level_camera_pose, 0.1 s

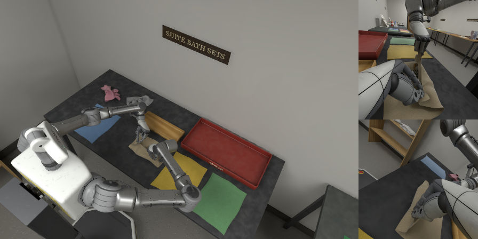R -92 1362 795, 0 100 0, -87 0 49, 0, tips 17 42 136, 18 56 136, 7 48 68, -11 46 61. L -206 1380 940, -37 74 -56, -83 0 55, 0, tips 18 -44 133, 20 -59 134, 7 -49 67, -11 -47 60. Base. Camera 1433, 4 77 64, 100 -6 0
R477840449500600500413500549000t500500500i500500500m500500500r500500500 L449845485463574444417500555000t500500500i500500500m500500500r500500500 B500500500

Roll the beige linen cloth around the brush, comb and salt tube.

R480839450500600500407500537000t504528489i504476488 L448844485463574444417500555000t502483493i501516493
